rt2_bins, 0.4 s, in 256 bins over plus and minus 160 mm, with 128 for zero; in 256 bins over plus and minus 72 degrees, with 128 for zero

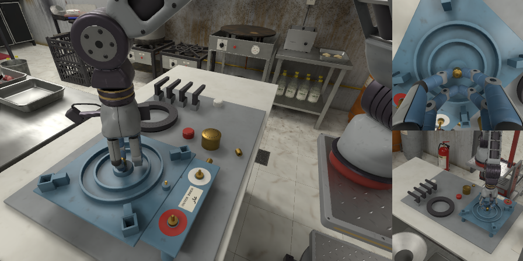R 809 313 89, 0 1 -100, 62 -79 -1, 11, tips 18 -14 146, 18 13 146, -18 7 144, -18 -5 143. Base. Camera 553 557 417, 31 -74 -59, -91 -41 4

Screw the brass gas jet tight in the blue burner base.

0 126 139 128 128 128 43 255 128 128 128 128 128 128 128 128 128 128 128 128 128 128 128
